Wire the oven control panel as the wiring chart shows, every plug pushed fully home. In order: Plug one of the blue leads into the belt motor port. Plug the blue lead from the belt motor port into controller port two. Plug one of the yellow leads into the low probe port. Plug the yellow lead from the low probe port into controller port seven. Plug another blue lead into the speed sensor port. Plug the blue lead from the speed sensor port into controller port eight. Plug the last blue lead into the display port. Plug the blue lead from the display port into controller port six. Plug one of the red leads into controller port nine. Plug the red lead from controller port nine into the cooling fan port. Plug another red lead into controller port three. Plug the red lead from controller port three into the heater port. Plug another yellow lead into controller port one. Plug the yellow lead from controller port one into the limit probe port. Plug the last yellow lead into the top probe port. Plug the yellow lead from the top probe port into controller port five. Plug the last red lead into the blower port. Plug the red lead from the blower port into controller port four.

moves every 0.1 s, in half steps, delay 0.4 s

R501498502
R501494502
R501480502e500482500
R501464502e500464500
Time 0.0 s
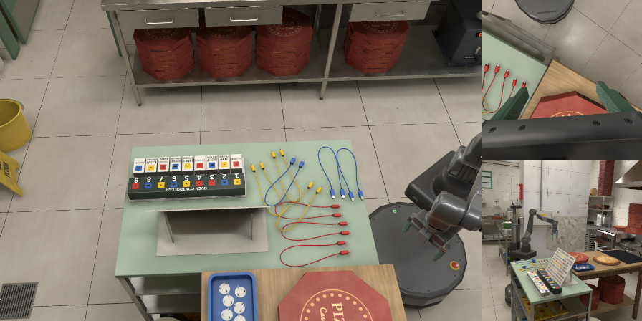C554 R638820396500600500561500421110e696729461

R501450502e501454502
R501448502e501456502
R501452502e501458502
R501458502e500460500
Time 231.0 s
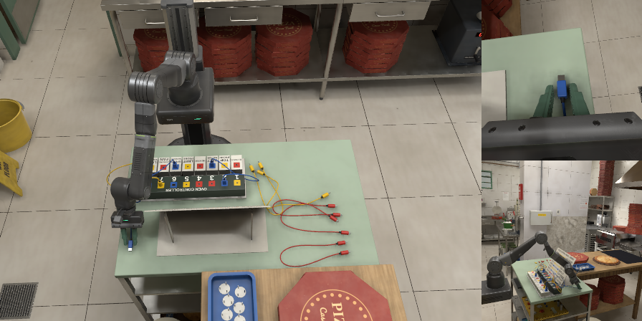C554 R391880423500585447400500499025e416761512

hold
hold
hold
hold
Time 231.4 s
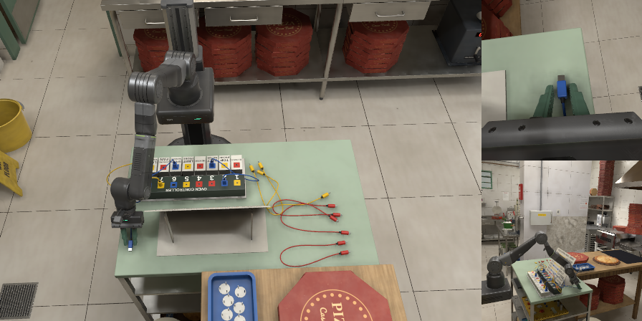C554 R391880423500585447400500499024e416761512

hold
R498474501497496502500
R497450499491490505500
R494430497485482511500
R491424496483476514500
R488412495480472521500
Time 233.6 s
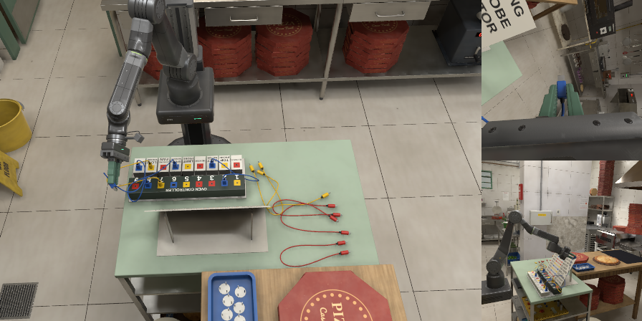C554 R391801444496542409484410459014e418718564

R560524590505474554500
R562540582509472552500
R561556571512470550500
R559574556517468550500
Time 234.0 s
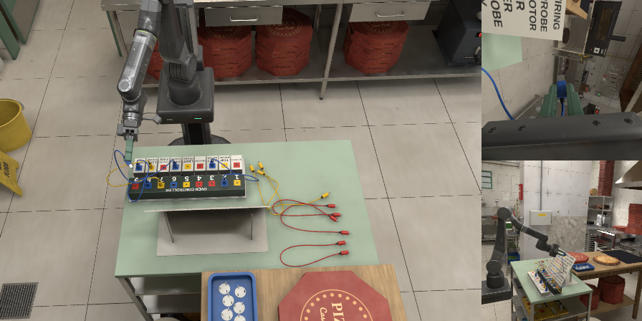C554 R402798463496540408527412461014e424712583

R555590540520466548500
R548602524522464547500
R539606512521464545500
R530604504522464543500
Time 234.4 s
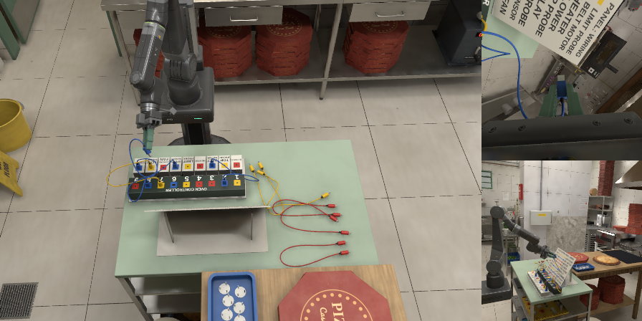C554 R416809481498547412569437465014e427711594

R523598501520466539500
R520588498518468536500
R512580498515472531500
R508570498514474524500
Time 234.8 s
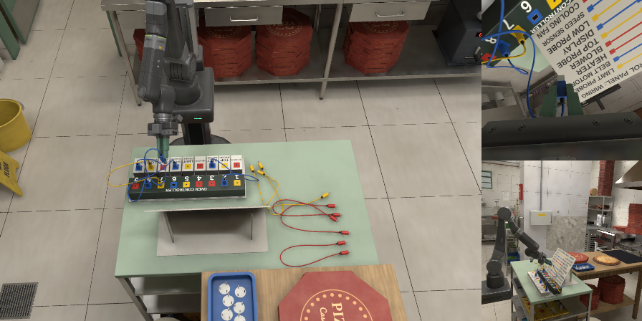C554 R424828484501559419590465476014e425712583

R505562502512478521500
R504552502511486515500
R501544502509492508500
R501526502
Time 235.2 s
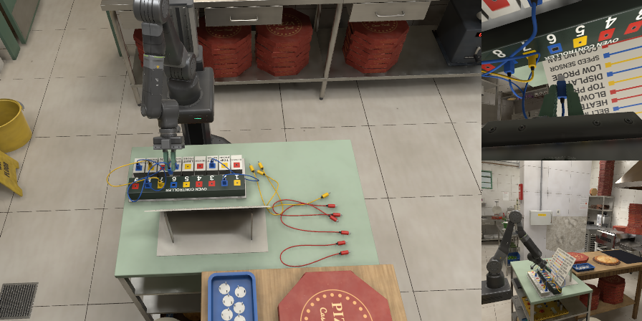C554 R427847484503570428599491494014e422718563

hold
hold
hold
hold
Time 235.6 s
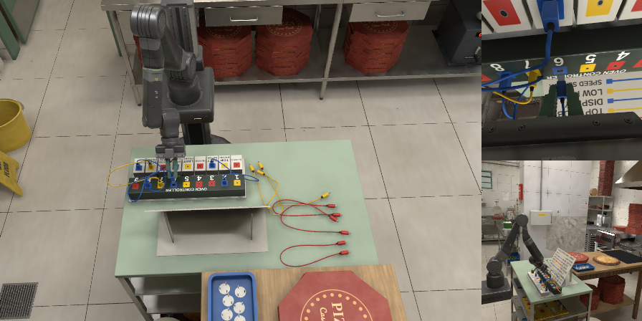C554 R428858483503575434600500504014e420724551

R501500497
R501502493
R501504493
R500506496
R500506500
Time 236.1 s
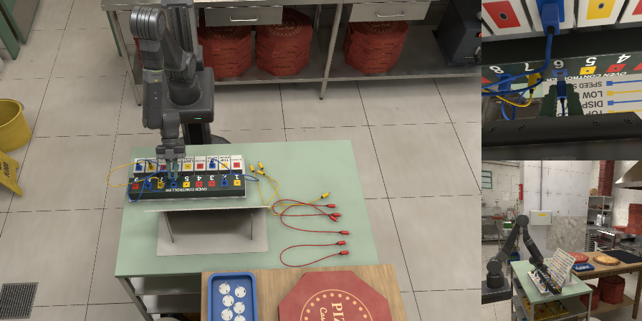C554 R428858483503575434600500504014e419725550

R499506503
R499508503
R501510502
R501510502
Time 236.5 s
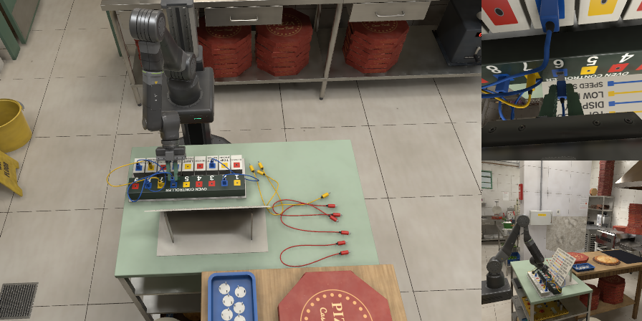C554 R428859482503575434600500504014e419726548

R501512502
R501514502
R501514502
R501516502
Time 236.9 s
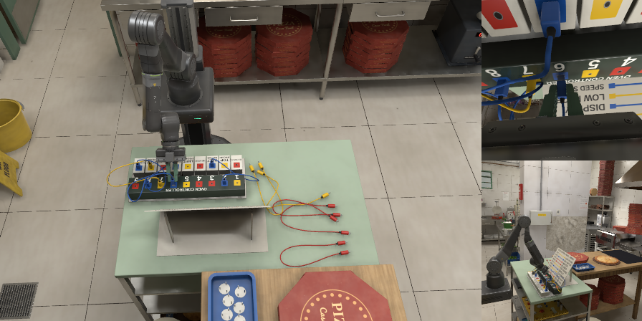C554 R428861482503575434600500504014e418727546

R501520502
R501524502
R501520502
R501500502503500501500
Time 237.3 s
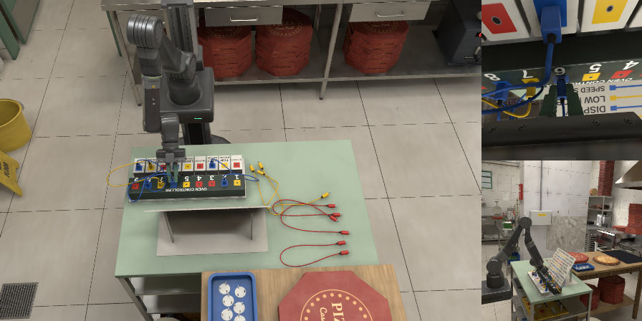C554 R428863482503574433600500504014e417729544

hold
hold
hold
hold
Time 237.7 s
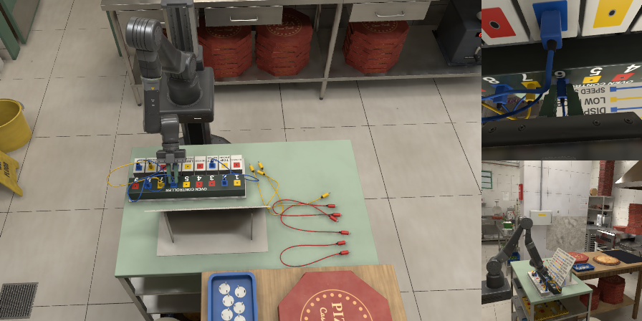C554 R428864482503574432600500504014e416730542

hold
R501500502503500501511
hold
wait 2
R501488502
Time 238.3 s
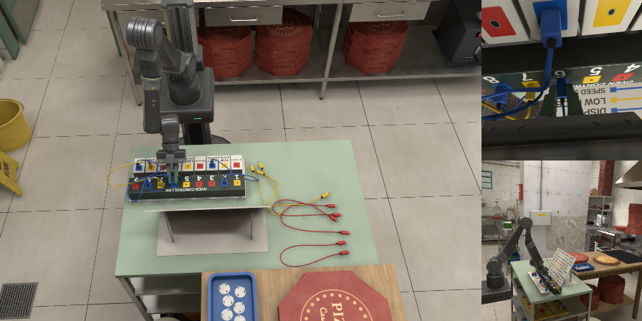C554 R428864482503575434600500504014e417729543

R501468502
R501460502
R501466502
R502474503
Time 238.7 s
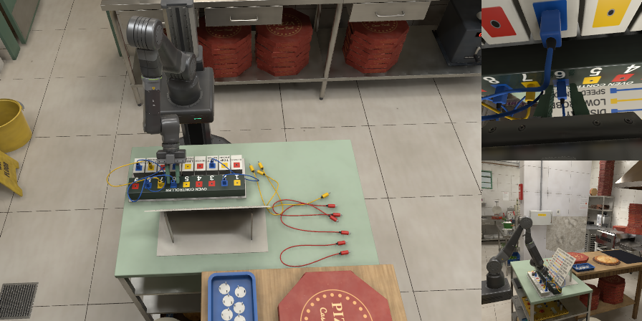C554 R428864482502576435600500504025e417729543

R502476503500498500500
R501476502
R501480506502500499500e531486526
R499478503e538488527
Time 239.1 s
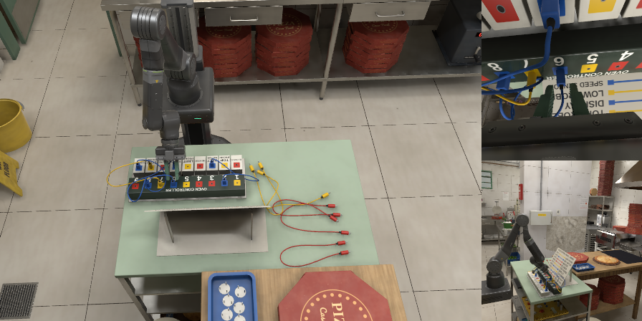C554 R428857482503575434600500504025e420724551

R498476497498502501500e538488522
R500482496e526494513
hold
hold
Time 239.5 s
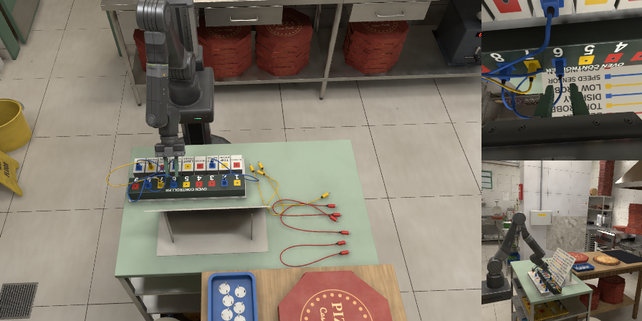C554 R428853483504576435600500505025e425721556

hold
hold
hold
hold
